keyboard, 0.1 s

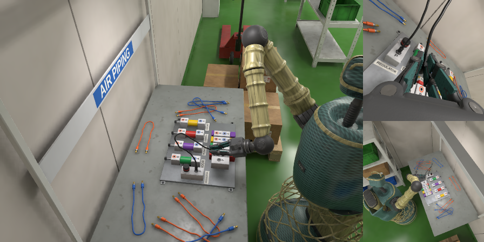R 119 930 891, -87 40 28, 8 -45 89, 12. Base. Camera 1078, -3 64 77, 100 4 0

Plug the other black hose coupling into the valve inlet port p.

> d14 f3 w1 k3 e5 j4 x12
